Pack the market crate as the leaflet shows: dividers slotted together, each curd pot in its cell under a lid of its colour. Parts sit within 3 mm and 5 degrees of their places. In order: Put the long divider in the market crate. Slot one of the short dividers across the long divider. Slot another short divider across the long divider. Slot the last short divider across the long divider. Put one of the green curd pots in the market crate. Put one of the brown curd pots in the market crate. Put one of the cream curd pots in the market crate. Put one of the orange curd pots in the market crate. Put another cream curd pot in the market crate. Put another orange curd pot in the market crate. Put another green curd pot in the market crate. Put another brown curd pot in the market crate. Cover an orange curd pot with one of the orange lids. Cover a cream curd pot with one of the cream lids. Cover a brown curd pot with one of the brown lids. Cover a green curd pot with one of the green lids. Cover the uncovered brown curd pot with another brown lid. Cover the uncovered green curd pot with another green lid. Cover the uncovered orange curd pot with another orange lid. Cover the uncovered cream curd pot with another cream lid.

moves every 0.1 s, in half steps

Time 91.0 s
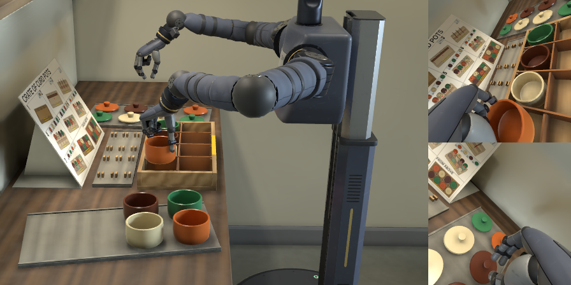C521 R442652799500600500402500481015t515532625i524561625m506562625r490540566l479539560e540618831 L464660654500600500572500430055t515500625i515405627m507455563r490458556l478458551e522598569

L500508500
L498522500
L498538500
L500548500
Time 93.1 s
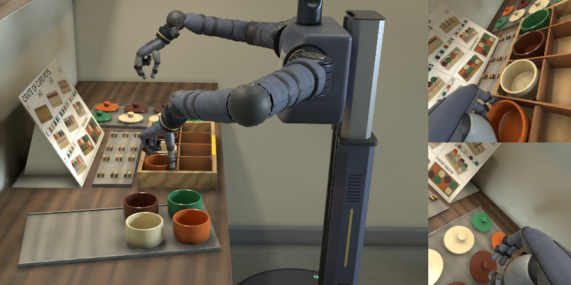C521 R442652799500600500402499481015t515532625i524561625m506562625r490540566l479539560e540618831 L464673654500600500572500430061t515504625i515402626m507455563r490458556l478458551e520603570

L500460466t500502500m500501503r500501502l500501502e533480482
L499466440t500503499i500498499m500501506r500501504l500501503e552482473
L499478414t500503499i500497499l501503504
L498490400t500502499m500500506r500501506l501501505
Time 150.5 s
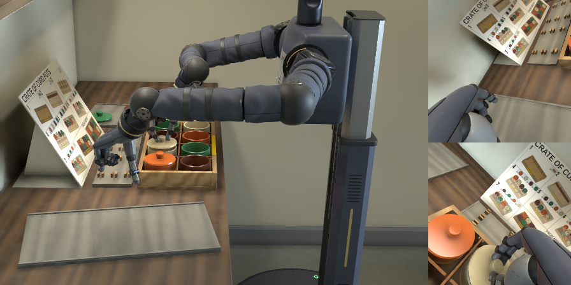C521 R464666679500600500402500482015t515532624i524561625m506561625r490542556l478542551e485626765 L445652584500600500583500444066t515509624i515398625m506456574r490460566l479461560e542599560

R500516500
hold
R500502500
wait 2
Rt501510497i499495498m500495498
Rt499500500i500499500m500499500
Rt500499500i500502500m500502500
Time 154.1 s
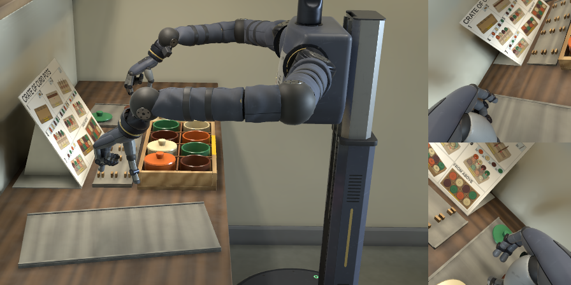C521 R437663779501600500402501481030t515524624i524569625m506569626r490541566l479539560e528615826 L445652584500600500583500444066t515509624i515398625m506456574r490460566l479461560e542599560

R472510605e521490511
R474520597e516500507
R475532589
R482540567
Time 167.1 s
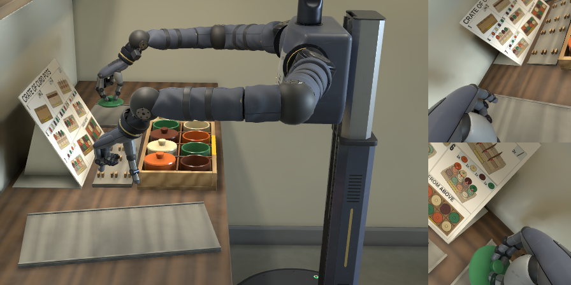C521 R415663766499600500402499482015t515531624i524560625m506560626r490541558l479540553e508618812 L445652584500600500583500444066t515509624i515398625m506456574r490460566l479461560e542599560

R586488433m500489495
R588496431r500501499l500501499
R588500431
R588502433500500498500
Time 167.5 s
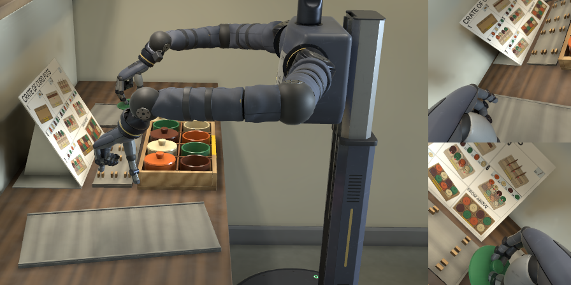C521 R433661752499600500402499482014t515531624i524560625m506560626r490542557l478541551e513618816 L445652584500600500583500444066t515509624i515398625m506456574r490460566l479461560e542599560

R588502433r499501499e500500500
R588504431
R586504433
R582506437
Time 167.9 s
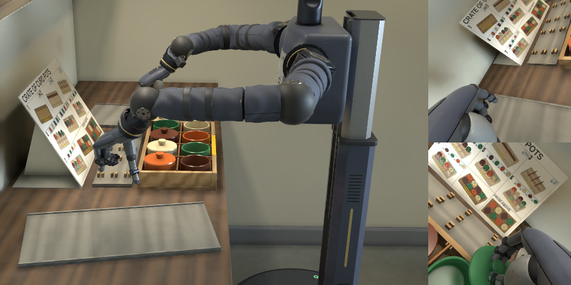C521 R452662737499600500402499482014t515531624i524560625m506560626r490542556l478541551e512619815 L445652584500600500583500444066t515509624i515398625m506456574r490460566l479461560e542599560

R567508450
R544512466
R523510481
hold
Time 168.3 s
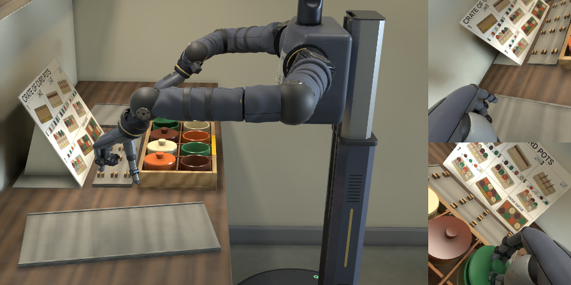C521 R463664729499600500402499482014t515531624i524560625m506560626r490542556l478541551e509622812 L445652584500600500583500444066t515509624i515398625m506456574r490460566l479461560e542599560

R502500498
hold
hold
R500508500
R500518500
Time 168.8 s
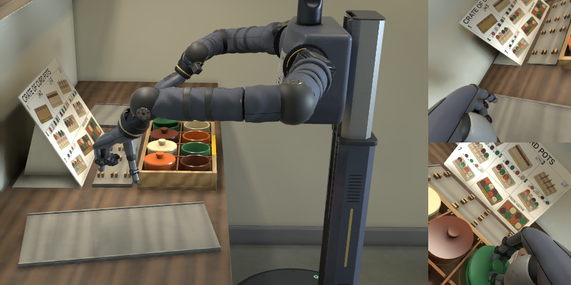C521 R463665729500600500402500482014t515531624i524560625m506560626r490542556l478541551e509622812 L445652584500600500583500444066t515509624i515398625m506456574r490460566l479461560e542599560

R500520500
R500516502
R500510502
hold
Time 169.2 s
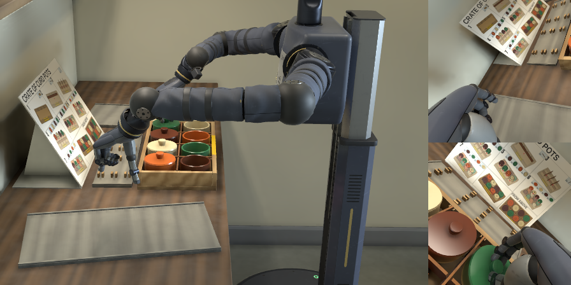C521 R463668729500600500402500482014t515531624i524560625m506560626r490542556l478541551e510624812 L445652584500600500583500444066t515509624i515398625m506456574r490460566l479461560e542599560

R500500500
hold
Rt500516495i498493497m500492496
Rt500505499i499498499m500497499
Rt500499500i500501500m500501500
Rt500498500i500502500m500502500
Rt500497500i500503500m500503500
Rt500496500i500504500m500504500
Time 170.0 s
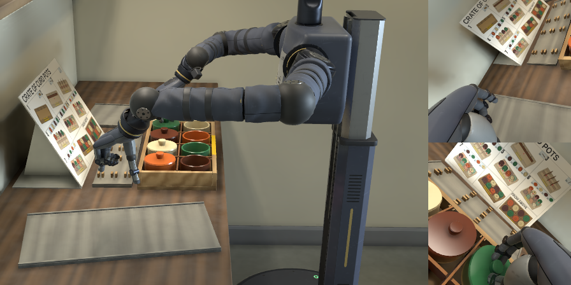C521 R463668729500600500402500482020t515528625i524562625m506563626r490542556l478541551e510624812 L445652584500600500583500444066t515509624i515398625m506456574r490460566l479461560e542599560

Rt500494500i500507500m500508500r500500503l500499502
Rt500497500m500506500r500499504l501498505
Rt500499500r500498507l500499504
Rm500501499r500500504
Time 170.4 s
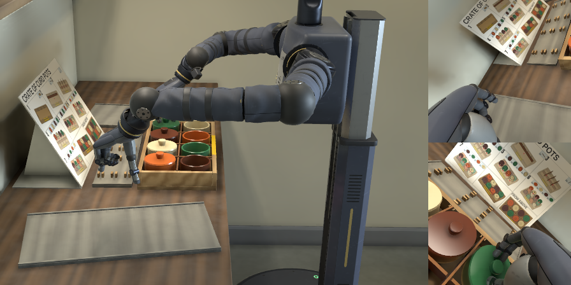C521 R463668729500600500402500482031t515523625i524569625m506570626r490541561l478540555e510624812 L445652584500600500583500444066t515509624i515398625m506456574r490460566l479461560e542599560

R500498500t500501500r500500503l500500502
R500488500r500500502
R500476506r500500502e500480506
R498474536r500500502l501500502
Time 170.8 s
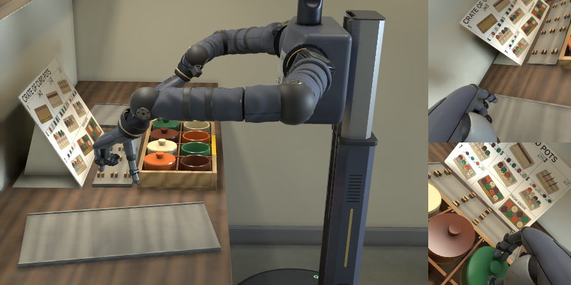C521 R463666729500600500402500482030t515524625i524569625m506570625r490541564l478540557e509622812 L445652584500600500583500444066t515509624i515398625m506456574r490460566l479461560e542599560

R494480570
R493488592r500499501
R492496600r500499501l500500501
R492500602l500499501
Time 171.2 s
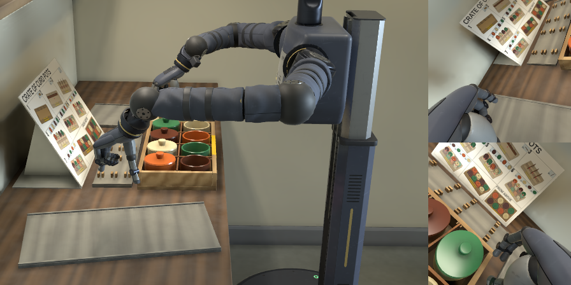C521 R461663747500600500402500482030t515524625i524569625m506570625r490540566l479540559e524617824 L445652584500600500583500444066t515509624i515398625m506456574r490460566l479461560e542599560

R492498602
R492498602
R490500602
R490500602
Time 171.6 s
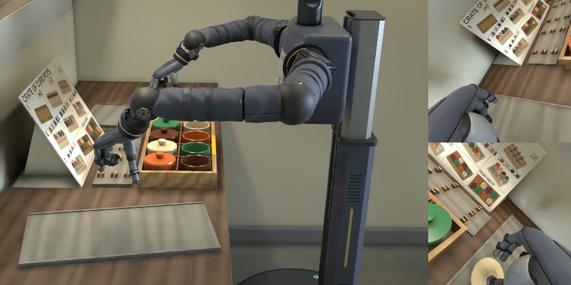C521 R460663769500600500402500482030t515524625i524569625m506570625r490540566l478539560e541613832 L445652584500600500583500444066t515509624i515398625m506456574r490460566l479461560e542599560

R490500602
R492506600
R492514598
R491530588
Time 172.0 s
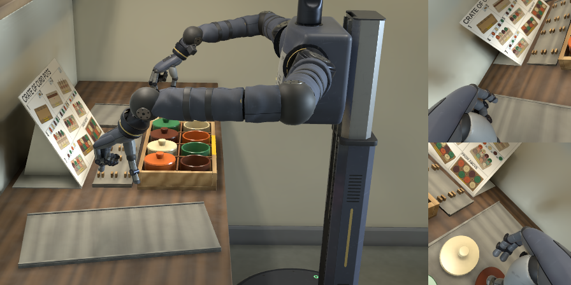C521 R458664791500600500402500482030t515524625i524569625m506570625r490540566l478539560e552609834 L445652584500600500583500444066t515509624i515398625m506456574r490460566l479461560e542599560

R494542570
R496542540
R499532516
R500518504
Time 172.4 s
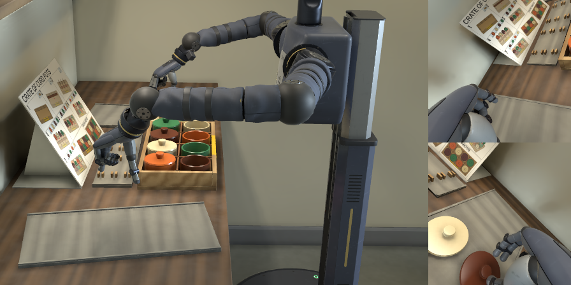C521 R457672801500600500402500482030t515524625i524569625m506570625r490540566l478539560e554609834 L445652584500600500583500444066t515509624i515398625m506456574r490460566l479461560e542599560

hold
hold
hold
R504506496
R506512494
